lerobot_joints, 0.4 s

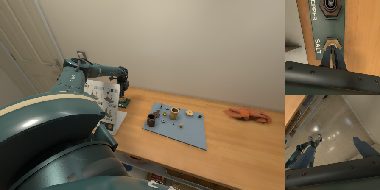R joints 134 4 110 78 41 83 110, 390 -546 1254, 0 0 -100, 0 -100 0, 110. L joints 94 73 -122 60 -85 67 94, 411 646 951, -5 16 -99, 96 27 -1, 11. Torso joints 500. Base. Head 47 37. Camera 89 63 1442, 55 58 -60, 73 -68 0
{"right_j1.pos": 134.4, "right_j2.pos": 3.9, "right_j3.pos": 109.7, "right_j4.pos": 77.5, "right_j5.pos": 41.5, "right_j6.pos": 82.6, "right_j7.pos": 110.0, "right_grip.pos": 100, "left_j1.pos": 93.8, "left_j2.pos": 72.5, "left_j3.pos": -121.7, "left_j4.pos": 60.4, "left_j5.pos": -84.6, "left_j6.pos": 67.0, "left_j7.pos": 93.8, "left_grip.pos": 10, "t1.pos": 499.8, "forward.pos": 0.0, "left.pos": 0.0, "turn_left.pos": 0.0, "pan.pos": 46.9, "tilt.pos": 37.0}

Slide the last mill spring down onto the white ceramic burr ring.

{"right_j1.pos": 134.4, "right_j2.pos": 3.9, "right_j3.pos": 109.7, "right_j4.pos": 77.5, "right_j5.pos": 41.5, "right_j6.pos": 82.6, "right_j7.pos": 110.0, "right_grip.pos": 100, "left_j1.pos": 92.8, "left_j2.pos": 72.1, "left_j3.pos": -121.7, "left_j4.pos": 59.9, "left_j5.pos": -84.1, "left_j6.pos": 66.1, "left_j7.pos": 93.7, "left_grip.pos": 8, "t1.pos": 499.8, "forward.pos": 0.0, "left.pos": 0.1, "turn_left.pos": 0.0, "pan.pos": 46.8, "tilt.pos": 36.9}
